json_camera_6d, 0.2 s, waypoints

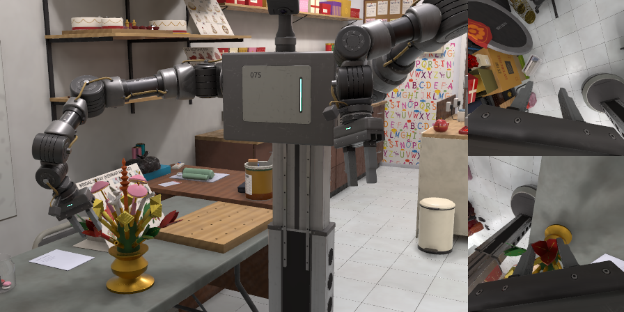R -421 215 1624, 41 81 42, -91 40 11, 42. L 267 48 1154, 5 99 -15, -44 15 89, 51. Base. Camera 769, -2 -98 -19
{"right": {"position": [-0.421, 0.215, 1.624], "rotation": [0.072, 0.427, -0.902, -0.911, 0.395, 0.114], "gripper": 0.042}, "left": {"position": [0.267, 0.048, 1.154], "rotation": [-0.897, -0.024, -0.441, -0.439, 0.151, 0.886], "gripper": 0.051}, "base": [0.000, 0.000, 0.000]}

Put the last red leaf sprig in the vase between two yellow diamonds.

{"right": {"position": [-0.420, 0.218, 1.629], "rotation": [0.071, 0.426, -0.902, -0.911, 0.396, 0.115], "gripper": 0.032}, "left": {"position": [0.267, 0.049, 1.153], "rotation": [-0.897, -0.023, -0.441, -0.439, 0.151, 0.886], "gripper": 0.051}, "base": [0.000, 0.000, 0.000]}
